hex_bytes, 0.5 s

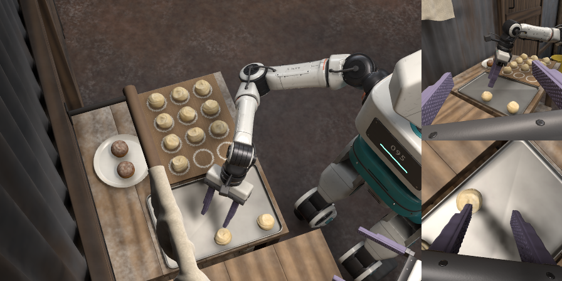R 69 1559 533, -22 91 -35, -85 0 52, 63. L 387 1325 356, -84 13 53, 53 -6 85, 128. Base. Camera 1639, 3 89 45, 100 -3 0

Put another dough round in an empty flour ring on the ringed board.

8C96078D08777FB6DA829800800800800800800000800800800
